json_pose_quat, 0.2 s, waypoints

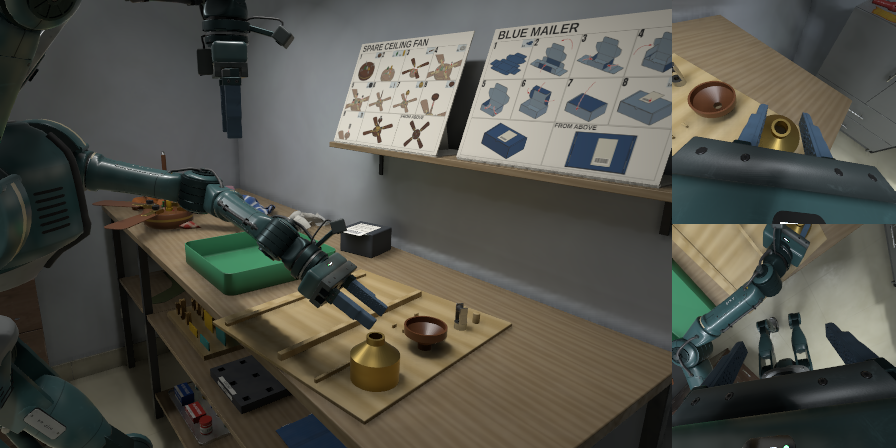R 405 -99 423, 0 0 -100, 0 -100 0, 110. L 613 -193 124, 65 -57 -50, -65 -76 2, 45. Base. Camera 352 -874 477, 27 93 -26, 96 -27 1
{"right": {"position": [0.405, -0.099, 0.423], "rotation": [0.000, -1.000, 0.000, 0.000], "gripper": 0.110}, "left": {"position": [0.613, -0.193, 0.124], "rotation": [0.180, 0.813, -0.297, 0.467], "gripper": 0.045}, "base": [0.000, 0.000, 0.000]}

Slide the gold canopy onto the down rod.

{"right": {"position": [0.405, -0.100, 0.423]}, "left": {"position": [0.614, -0.193, 0.120]}}
